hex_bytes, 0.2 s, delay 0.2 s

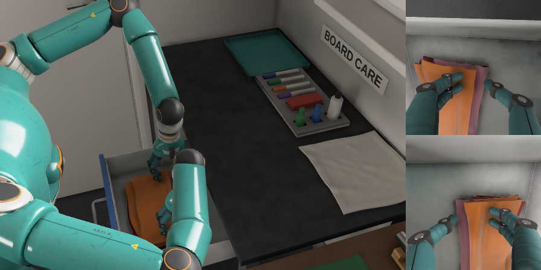R -70 893 610, -14 99 -3, -94 -14 -31, 55, tips 0 -37 146, 12 35 147, -12 35 147. L -113 894 798, -9 100 -3, 95 10 31, 37, tips 0 28 146, 12 -26 147, -12 -26 147. Base. Camera 1622, -1 68 73, 100 1 0

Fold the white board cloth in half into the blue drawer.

8058006D587F8047FF9048008008008008008008008008008007F06D67A67F5803AD28008188008007D18018007E2801800800800
